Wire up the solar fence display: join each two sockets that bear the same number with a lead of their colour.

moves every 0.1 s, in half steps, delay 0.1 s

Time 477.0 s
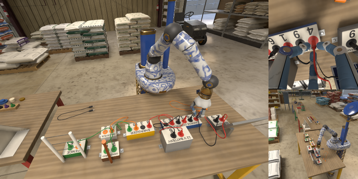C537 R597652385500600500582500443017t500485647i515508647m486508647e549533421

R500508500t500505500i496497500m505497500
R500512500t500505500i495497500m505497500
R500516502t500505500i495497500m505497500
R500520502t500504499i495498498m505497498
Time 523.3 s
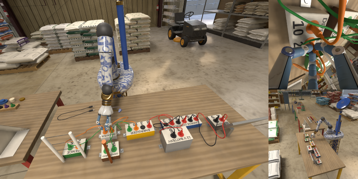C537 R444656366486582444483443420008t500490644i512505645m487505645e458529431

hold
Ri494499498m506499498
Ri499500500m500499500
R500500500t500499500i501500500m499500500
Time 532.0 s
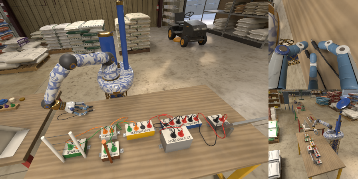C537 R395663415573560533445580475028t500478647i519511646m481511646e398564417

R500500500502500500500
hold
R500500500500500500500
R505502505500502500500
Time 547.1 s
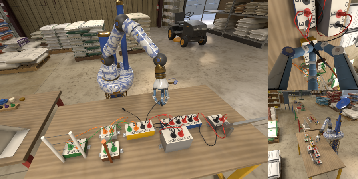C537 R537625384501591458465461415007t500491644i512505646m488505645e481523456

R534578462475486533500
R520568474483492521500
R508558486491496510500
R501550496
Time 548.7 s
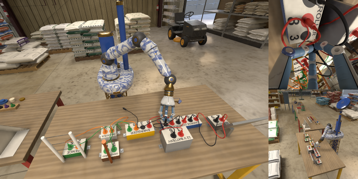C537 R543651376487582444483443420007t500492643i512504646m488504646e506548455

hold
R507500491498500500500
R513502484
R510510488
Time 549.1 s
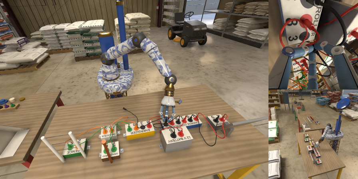C537 R544651375487582444483442420007t500492643i512504646m488504646e506549454

R504516497
R501514504
R499510508
R496506515
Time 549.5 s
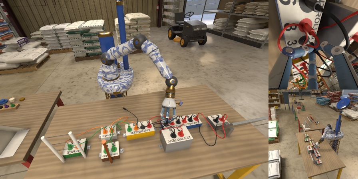C537 R545654375487582444483442420007t500492643i512504646m488504646e507551453

R495502519
R495500521
R495500521
R496500523
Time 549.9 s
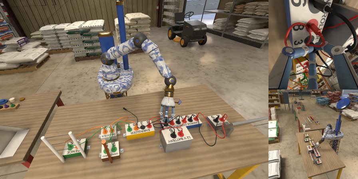C537 R544654379487581444483442420007t500492643i512504646m488504646e508550456

R496498523
R496500523
R496500523
R496500523
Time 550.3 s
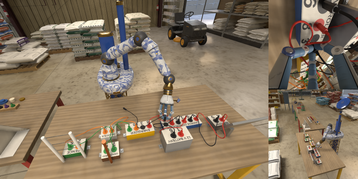C537 R543654384487581444483442420007t500492643i512504646m488504646e508548459

R495498521
R497498517
hold
R501498494
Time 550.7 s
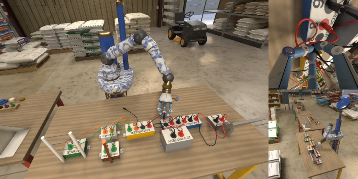C537 R543654388487582444483442420007t500492643i512504646m488504646e508546463

R503496483
R502496477
R504496473
R506496473
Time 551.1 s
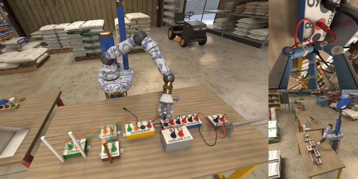C537 R543653384487582444483442420006t500492643i512504646m488504646e508547461

R506496473
R504496473m512497495
R504496475
R503496483
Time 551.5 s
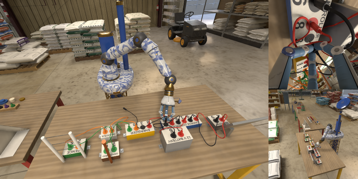C537 R544653378487582444483442420006t500492643i512504646m488504646e507549457

R501498494
hold
hold
R500504502
R500508502502500500500
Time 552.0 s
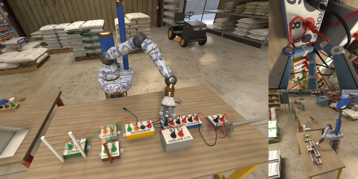C537 R545652377487582444483442420006t500492644i512503646m488504646e507550455

R500508502
R500508500
R500510500
R500512500
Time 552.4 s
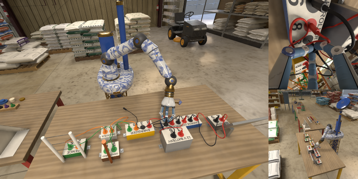C537 R545654377487582444483443420006t500492644i512504646m488504646e507551455

hold
hold
hold
R500506500
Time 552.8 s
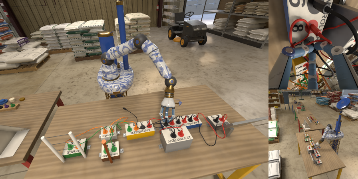C537 R545655377487582444483443420006t500492643i512504646m488504646e508551455

hold
R500506500
R500506500500498502500
hold
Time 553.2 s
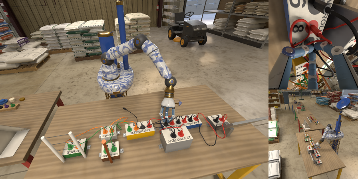C537 R545656377487582444483443420006t500492643i512504646m488504646e508552455

hold
R500502500t500501500i490497495m510497495
R502500500t500495502i496501498m504501498
Rt500489503i503505500m497505500
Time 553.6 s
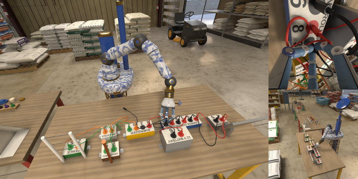C537 R545656377487582444484442420007t500492644i512504646m488504646e508552455

R500500500502500500500t500487503i506506501m495506501
R500496498514502498500t500489502i507506501m495506500
R499490494527502493500t500492501i507505501m496504500
R498486490539500489500i505504501m498502500
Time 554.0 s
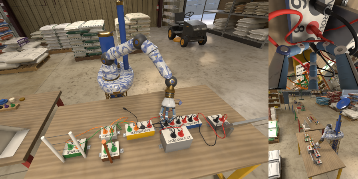C537 R545655378487585450483448416024t500479646i516509646m483510646e507551453

R498484490545500488500t500498500i504504501m499500500
R498484490547500488500t500501500i501501501m501499500
R499486492547500488500t500505498i495496498m505497498
R499486492543500489500t500509497i490493495m509495496
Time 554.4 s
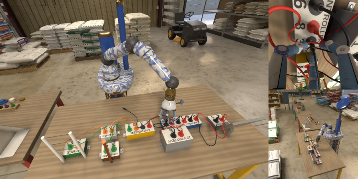C537 R545653376494597478480478405029t500477647i520512647m482510646e495550437

R499488494537500490500t500501500i499499499m501500500
R499492496523500492500t500501500i498499500m502499500
Rt500497502i505503503m495503503
hold
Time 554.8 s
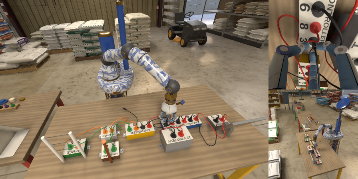C537 R545651376500600499479500402019t500481645i515508645m486508645e489557427

Rm496502501
hold
Rt500502500i499499500m502499500
R498498500t500505500i496498500m504498500
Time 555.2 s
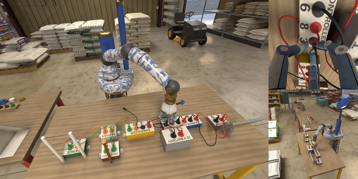C537 R545651376500600500479500402025t500479647i518510647m482510646e489557426

Rt500505500
Rt500505500i496498500m504497500
R498500500t500505500i495498500m504497500
Rt500505500i496498500m504497500
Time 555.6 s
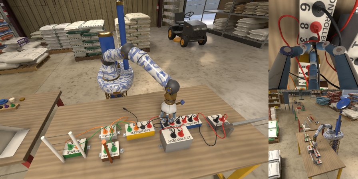C537 R545651376500600500479500402015t500485647i514508647m487508647e489557426

R500502500t500505500i495497500m505498500
R500508500t500505500i495497500m505498500
R500514500t500505500i495497500m505497500
R498516500t500503499i496498498m503498498
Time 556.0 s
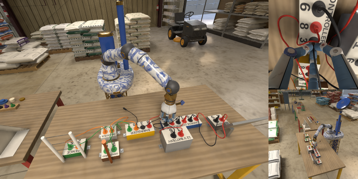C537 R545652376500600500479500402004t500491647i509506647m491505647e489557426

R500520500t500507496i491494495m509495495
R500524500t500508496i490494495
R500528500m509495496
R500532500
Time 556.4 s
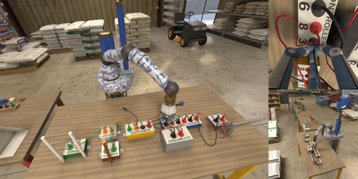C537 R545654376501600499479499402003t500492647i509505647m492505647e489558426

R500532502
R500534502
R500532502
R500516502
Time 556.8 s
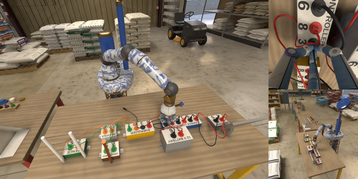C537 R544655376501600499479499402002t500492647i508505647m491505647e489559426

R502494502
R502490502e493496497
R500492502
Rt500508496i490493494m511494494
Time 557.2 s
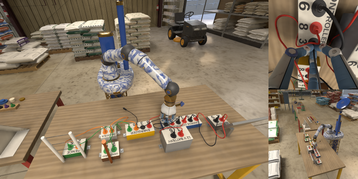C537 R545654376500600500479500402002t500493647i508506648m491505648e489558426

Rt500509496i489493493m512493493
Rt500510495i487492492m513492492
Rt500511494i486491491m514492491
R500492500i485491490m515491490
R500490500t500512493i484490489m516491489
Rt500513493i483489489m517490489
R500490502t500514492i482489488m518489488
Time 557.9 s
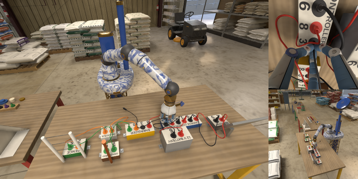C537 R545654376500600500479500402001t500493647i508505648m492505647e488558425

Ri481488487m519489487
Rt500515491i480488486m520488486
R498498500t500516491i479487485m521488485
Rt500517490i479487484m522487484
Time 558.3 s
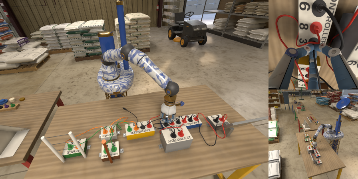C537 R545654376500600500479500402001t500493647i508505648m492504647e488558425

Rt500518489i478486483m523487483
R500498502
Ri477486483
R500494502t500512492i483489487m518490487
R500492500t500498497i497497495m504498495
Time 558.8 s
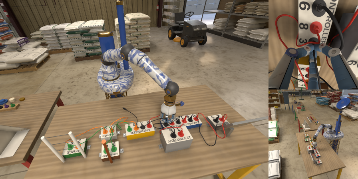C537 R544654376500600499479500402001t500494647i508505648m492504647e488558425

R502490500t500487500i509504499m492505499
Rt500485501i512506500m489507500
Rt500487501i512507501m488508501
Rt500495500i506504500m494504500
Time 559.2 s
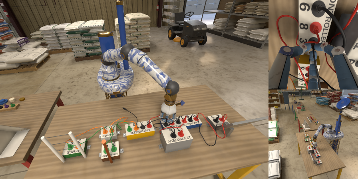C537 R545652376500600499479500402016t500483646i513507646m487508646e488557426

Rm498501500
R498500500
hold
hold
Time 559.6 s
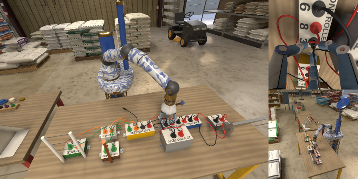C537 R545653376500600500479500402029t500478646i519511646m480511646e488557426

R500492500
R500482500
R498466502
R496452503
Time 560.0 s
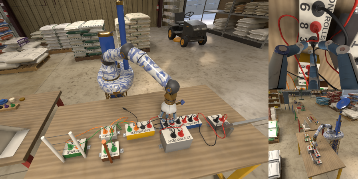C537 R545650376500600500479500402029t500478646i519511646m481511646e488557426

R487450508505492505500
R472456517510484510500
R448478531519472517500
R427498547528458524500
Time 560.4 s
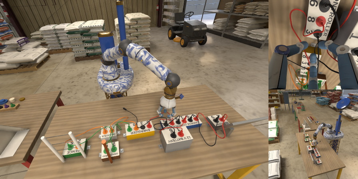C537 R540640379495600504487503401029t500478646i519511646m481511646e486551427

R412514556537450526500
R403524563543448527500
R397528564549448524500
R398530566550450522500
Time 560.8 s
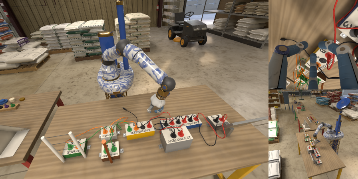C537 R520644392472593525520531407029t500478646i519511646m481511646e483551425

R398530566552454520500
R398530566553458515500
R398530566551464512500
R399530564544472509500e469516475
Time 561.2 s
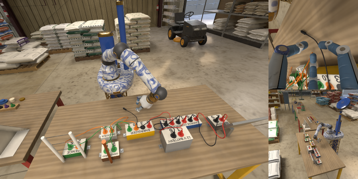C537 R498649406450575543541564435029t500478646i519511646m481511646e479554421

R412532556536478506500
R430536544527486506500
R454542530517492503500
R476542516508496501500
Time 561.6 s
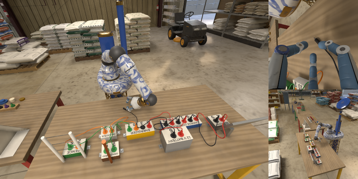C537 R481656417441561552545579458029t500478646i519511646m481511646e473556417

R491532506
R498524502
R500514500
hold
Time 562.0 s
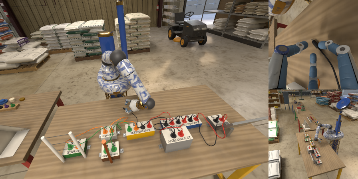C537 R479663418440560553545580460029t500478646i519511646m481511646e474561415

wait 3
R500500500
R500502500
hold
hold
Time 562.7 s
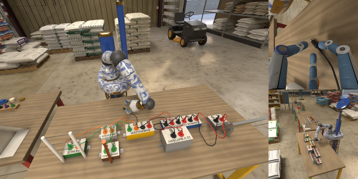C537 R479663418440560552546580460029t500478646i519511646m481511646e474562415

R487510504
R475520510500498502500
R475524510
R481524509
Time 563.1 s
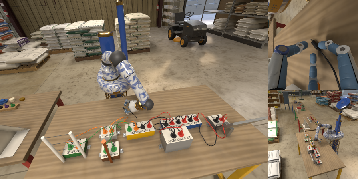C537 R476666419439560552545580461029t500478646i519511646m481511646e473563414

R487522508
R493518505
R498510502
Ri500502501
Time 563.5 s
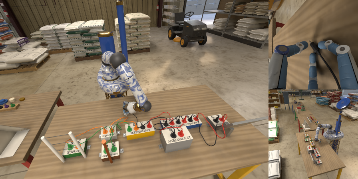C537 R473670421439560552545580461027t500478646i519509645m481509646e473565413

R498504502i500503502m500504501
Ri500504502
Rt500502500i499503502m502503501
R498504500t500508500i495500501m507500501
R498506500t500507500m505500501
Rt500504498i494500498m505500498
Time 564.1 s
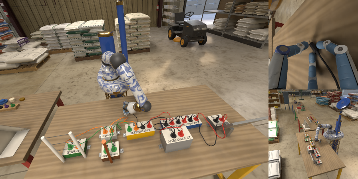C537 R473670421439560552545580461022t500480646i517507646m483507646e473565413

Rt500506497i490497496m509498496
Rt500507497i488496495m511497495
hold
hold
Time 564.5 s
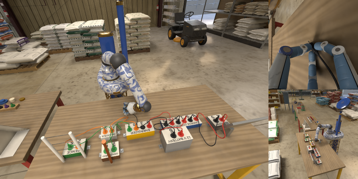C537 R473671421439560552545580461009t500489644i512504645m487504645e473566413

hold
hold
R500502500
Ri490498495
hold
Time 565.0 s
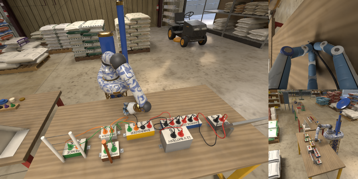C537 R473671421439560552545580461008t500490644i512503645m487503645e473566413

R500502500
Rm511499496
Ri490499496
R500500500
R500492500
R500484502
R500476502
